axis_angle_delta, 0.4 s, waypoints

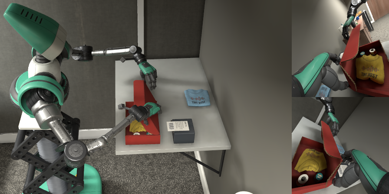R 533 -112 183, 18 27 -95, 53 78 32, 65, tips 15 7 125, 21 88 126, 4 87 125, -12 88 122, -27 86 110. L 551 154 186, 15 -30 -94, -43 84 -34, 66, tips 15 -7 125, 24 -87 126, 6 -88 126, -10 -40 66, -21 -39 60. Base. Camera 376 -1496 1381, 8 79 -61, 100 -10 0

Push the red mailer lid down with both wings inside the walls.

right position: -0.6 0.8 -0.3; gripper: 6.6; thumb: 0.0 -0.1 0.0; index: 0.0 -0.1 0.0; middle: 0.0 0.0 0.0; ring: 0.0 0.0 0.0; little: -0.1 0.3 -0.1
left position: -0.7 -0.7 -0.2; gripper: 6.6; thumb: 0.0 0.0 0.0; index: 0.0 0.0 0.0; middle: 0.0 0.0 0.0; ring: 0.0 -0.1 -0.1; little: 0.0 0.0 0.1
base: 0.0 0.0 0.0
